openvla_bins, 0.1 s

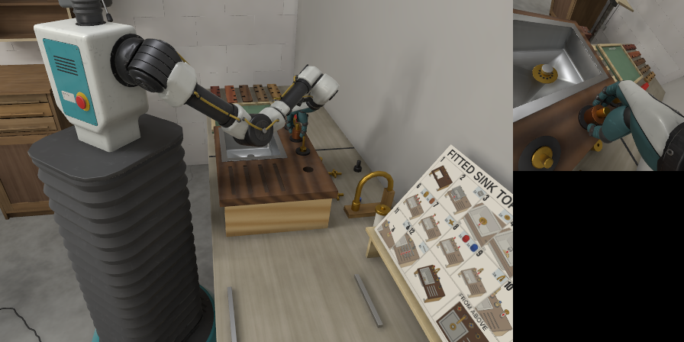R 153 -148 1361, 0 85 53, -61 -43 67, 34, tips 15 22 125, 24 71 125, 6 71 125, -10 40 66, -22 39 60. Base. Camera 786, 1 -84 -54

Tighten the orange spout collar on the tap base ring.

128 128 128 128 139 135 40 128 128 128 128 132 128 128 131 128 128 128 128 128 128 128 128 128 128
